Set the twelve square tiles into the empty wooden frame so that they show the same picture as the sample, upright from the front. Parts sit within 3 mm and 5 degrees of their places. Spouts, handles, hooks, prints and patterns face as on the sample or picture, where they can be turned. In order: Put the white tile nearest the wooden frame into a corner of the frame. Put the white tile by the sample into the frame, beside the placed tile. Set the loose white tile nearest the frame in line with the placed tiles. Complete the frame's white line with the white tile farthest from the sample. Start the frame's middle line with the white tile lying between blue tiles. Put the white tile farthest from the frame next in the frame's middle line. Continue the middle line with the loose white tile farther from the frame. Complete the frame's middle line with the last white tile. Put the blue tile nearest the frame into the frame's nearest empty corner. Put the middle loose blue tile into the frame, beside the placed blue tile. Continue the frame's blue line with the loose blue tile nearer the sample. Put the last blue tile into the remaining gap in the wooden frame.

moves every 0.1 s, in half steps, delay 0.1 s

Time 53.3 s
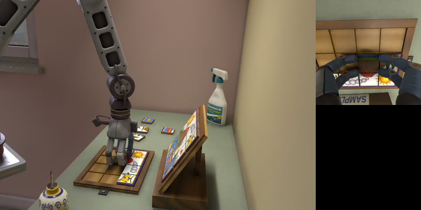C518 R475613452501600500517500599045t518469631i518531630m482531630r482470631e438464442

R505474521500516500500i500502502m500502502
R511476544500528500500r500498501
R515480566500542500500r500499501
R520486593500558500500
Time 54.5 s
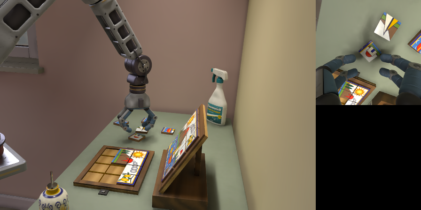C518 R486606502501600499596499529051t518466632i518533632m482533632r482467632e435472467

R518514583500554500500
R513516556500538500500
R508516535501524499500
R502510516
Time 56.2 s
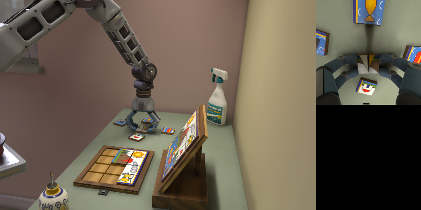C518 R489616522501600500599499486045t518469631i518531631m482531631r482469631e440485479

Rt500505499i500497499m500498499r500503499
Rt500508498i500496498m500496498r500507498
R500500500
R500494500i500495498m500495498
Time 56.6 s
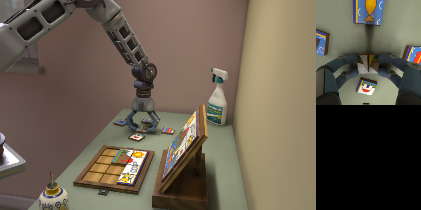C518 R489616522501600500599499486043t518470631i518529631m482529631r482470631e440485479

R499486499i500494498
R498472490500494500500m500494498
R495462476500488500500t500506498i500492497m500493497r500505498
R491460454501476501500
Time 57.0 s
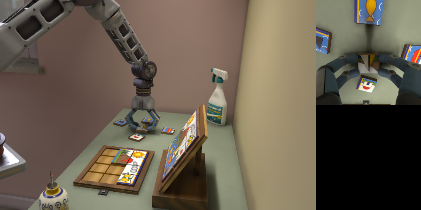C518 R489614521501600500599499487042t518471631i518530631m482529631r482472630e439483478

R487466433501464501500t500507497i500491496m500491496r500507497
R483476407500450500500
R478484389500440500500t500508496i500489496m500490496r500509497
R476492379500436500500
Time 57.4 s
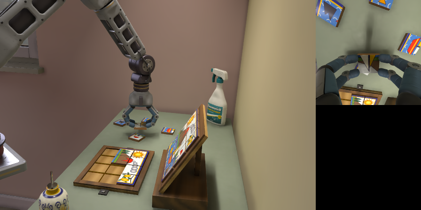C518 R487607509501600501599499511042t518471631i518530631m482529631r482472630e436474470

R475498378500434500500
R476500379499434499500
R476500379499434499500
R476500379499434501500
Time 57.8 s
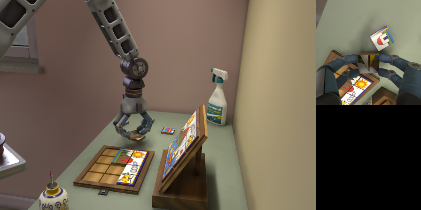C518 R482606484501600501585499553042t518471631i518530631m482529631r482472630e434466457

R475500378499434501500
R476502379500434500500
R475504383499436499500
R478510397497444500500
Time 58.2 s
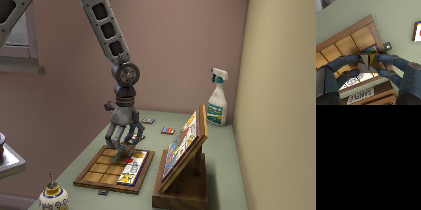C518 R477606459501600501552499585042t518471631i518530631m482529631r482472630e433461443

R483512416497454500500
R491512442499468501500
R492510465500480500500
R498508484500490500500
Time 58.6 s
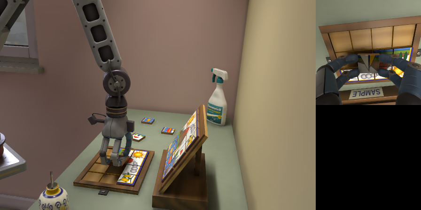C518 R474609441501600500522499598042t518471631i518530631m482529631r482472630e434460434

hold
R500500500
hold
hold
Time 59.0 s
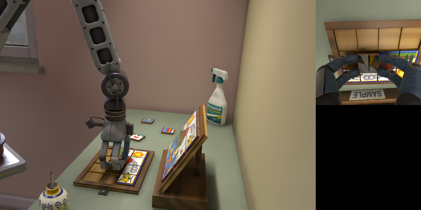C518 R473610439501600501518499598042t518471631i518530631m482529631r482472630e435461433

R500506500499498499500
R500512500
R499518499t500509496i500488496m500489496
R499516499
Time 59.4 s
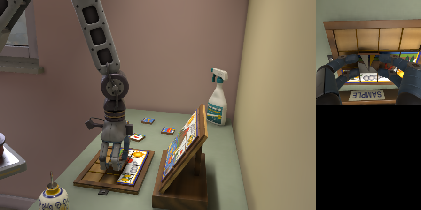C518 R473611439501600500517500599042t518471631i518530631m482529631r482472630e435461433

R500512500500498500500
R500508500t500507497i500491497m500492497r500507498
R500506500t500502499i500497499m500497499r500503499
R500504500t500499500i500501500m500501500r500499500
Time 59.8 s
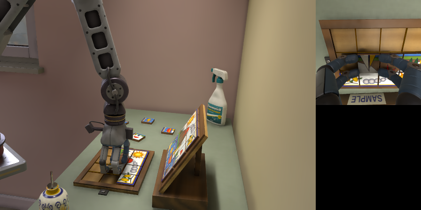C518 R473613439501600500516500599042t519471631i518530631m482529631r482472630e438463434

hold
R500498500t500499500i500502500m500502500r500498500
R500492500t500498500
R501484501
